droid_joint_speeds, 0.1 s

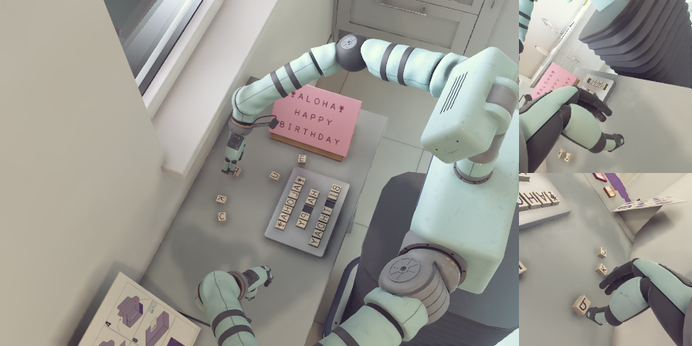R joints 75 32 -84 58 132 -49 -54, 575 -55 57, 12 0 -99, 6 100 0, 33, tips 13 17 105, 17 62 105, 3 62 105. L joints 60 81 -75 109 143 -69 -68, 365 263 117, 0 0 -100, 34 94 0, 32, tips 13 -17 104, 18 -61 105, 3 -62 105. Torso joints 287. Base. Camera 134 608 1403, 24 -43 -87, -92 -39 -6

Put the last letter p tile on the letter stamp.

[-0.13, -0.13, 0.07, -0.23, 0.00, -0.02, -0.17, 0.59, 0.000, 0.000, 0.000, 0.000, 0.000, 0.000, 0.000, 0.000, 0.000, 0.00, 0.00, 0.00, 0.00, 0.00, 0.00, 0.00, 0.60, 0.000, 0.000, 0.000, 0.000, 0.000, 0.000, 0.000, 0.000, 0.000, 0.000, 0.000, 0.000, 0.00]
